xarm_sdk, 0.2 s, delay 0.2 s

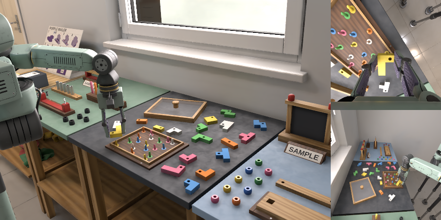R 559 48 73, 0 0 -100, -80 61 1, 42. Base. Camera -33 -834 590, 63 66 -40, 70 -71 -8
arm.set_servo_cartesian([558.7, 48.3, 72.7, 179.7, 0.1, -127.3])
arm.set_gripper_position(298)
base.move(0.0, 0.0, 0.0)

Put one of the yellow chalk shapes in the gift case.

arm.set_servo_cartesian([558.4, -47.4, 72.1, 180.0, -0.4, -158.6])
arm.set_gripper_position(265)
base.move(-0.1, 0.1, 0.0)
